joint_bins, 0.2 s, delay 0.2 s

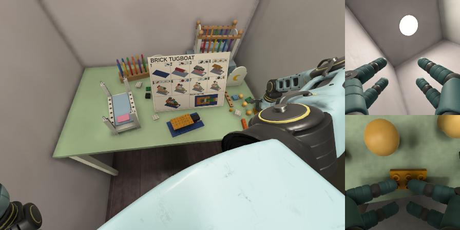R joints 43 92 -105 62 116 -39 3, 170 -716 4, -12 -13 -98, 75 -66 0, 12, tips 19 -14 108, 19 14 108, -19 13 108, -19 -13 108. L joints -28 5 7 137 -9 64 98, 294 214 490, 14 -27 95, -2 -96 -27, 46, tips 19 31 131, 19 -32 131, -19 -31 131, -19 31 131. Torso joints 731. Base. Head -34 57. Camera 108 -41 659, 44 -31 -84, -57 -82 0

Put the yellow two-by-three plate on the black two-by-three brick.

129 131 130 130 125 126 129 0 128 124 131 128 133 132 128 134 134 128 122 134 128 128 128 128 128 128 128 106 128 128 128 128 128 128 128 128 128 128 128 128 128 128 128 128 128 128
